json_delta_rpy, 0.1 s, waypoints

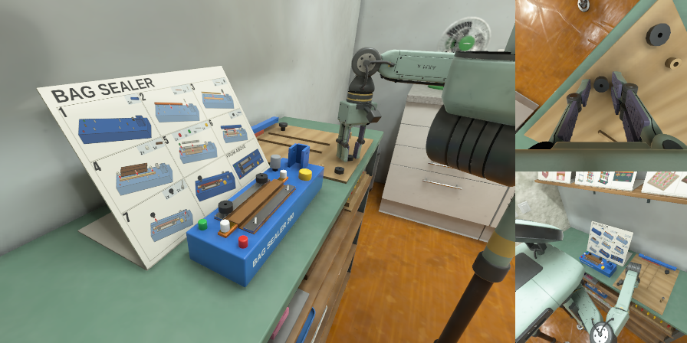R 452 -286 31, 0 0 -100, 71 71 0, 34. Base. Camera 323 460 323, 46 -77 -45, -86 -51 0

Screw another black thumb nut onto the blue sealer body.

{"arm": {"position": {"x": 0.1, "y": 0.2, "z": 0.3}, "grip": 0.00}, "base": {"forward": 0.0, "left": 0.1, "turn_left": 0.0}}
